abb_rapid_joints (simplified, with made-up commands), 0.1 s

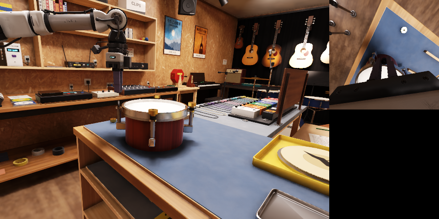R joints -65 106 81 96 -107 -97 14, 734 130 177, 0 0 -100, 73 68 0, 15. Torso joints 585. Base. Camera 394 -431 263, 70 67 -24, 70 -71 5
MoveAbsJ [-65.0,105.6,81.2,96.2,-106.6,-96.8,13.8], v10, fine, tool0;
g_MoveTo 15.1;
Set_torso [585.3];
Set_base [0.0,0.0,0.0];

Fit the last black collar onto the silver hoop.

MoveAbsJ [-65.3,106.3,80.0,102.5,-108.2,-95.8,6.0], v300, fine, tool0;
g_MoveTo 0.4;
Set_base [-0.1,0.0,0.0];
